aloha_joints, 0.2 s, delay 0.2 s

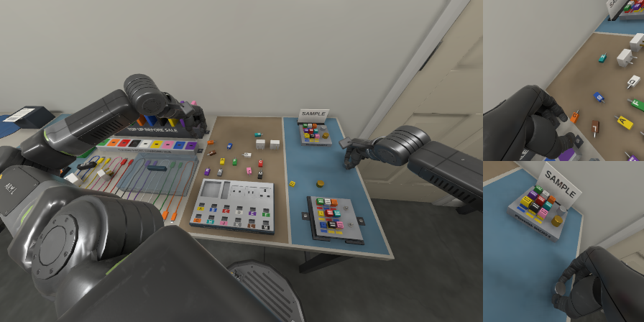R joints 91 20 -96 80 59 -54 48, 612 -12 19, 0 0 -100, 92 40 0, 8, tips 15 29 125, 16 62 126, 7 44 66, -10 41 59, -21 40 54. L joints 119 108 -102 128 70 -70 34, 359 463 123, 0 0 -100, -98 -20 0, 10, tips 15 -29 124, 15 -65 125, 7 -43 74, -10 -40 66, -21 -39 60. Torso joints 219. Base. Head 37 46. Camera 112 51 500, 47 42 -78, 60 -80 -7
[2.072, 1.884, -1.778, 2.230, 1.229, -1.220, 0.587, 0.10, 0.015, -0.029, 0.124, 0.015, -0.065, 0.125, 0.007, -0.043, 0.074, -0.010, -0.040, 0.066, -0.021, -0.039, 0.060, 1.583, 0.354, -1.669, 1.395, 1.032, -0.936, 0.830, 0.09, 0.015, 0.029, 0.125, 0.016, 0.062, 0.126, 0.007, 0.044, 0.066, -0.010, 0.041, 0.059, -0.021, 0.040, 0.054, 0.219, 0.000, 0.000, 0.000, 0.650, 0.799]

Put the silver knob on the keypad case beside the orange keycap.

[2.072, 1.884, -1.778, 2.231, 1.229, -1.220, 0.587, 0.10, 0.015, -0.029, 0.124, 0.015, -0.064, 0.125, 0.007, -0.044, 0.073, -0.010, -0.040, 0.066, -0.022, -0.039, 0.060, 1.608, 0.384, -1.656, 1.461, 1.040, -0.973, 0.845, 0.00, 0.015, 0.036, 0.123, 0.016, 0.055, 0.124, 0.007, 0.044, 0.066, -0.010, 0.041, 0.060, -0.021, 0.040, 0.054, 0.219, 0.000, 0.000, 0.000, 0.650, 0.799]
